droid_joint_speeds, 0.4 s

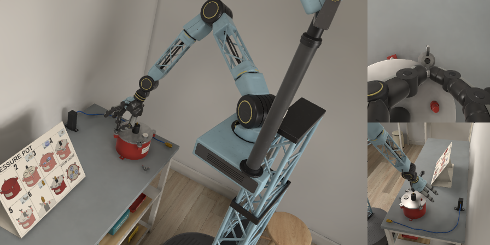R joints 29 62 32 113 -29 7 25, 676 87 151, 15 39 -91, 98 -17 9, 0, tips 0 -14 175, 30 95 176, 0 9 178, -30 95 176. Torso joints 755. Camera -314 1270 1355, 39 -72 -58, -77 -60 23

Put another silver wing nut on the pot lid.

[-0.17, -0.09, -0.15, 0.03, 0.12, -0.08, 0.15, 0.98, 0.000, -0.010, 0.004, 0.000, 0.001, -0.001, 0.000, 0.017, 0.004, 0.000, 0.000, 0.000, 0.000]
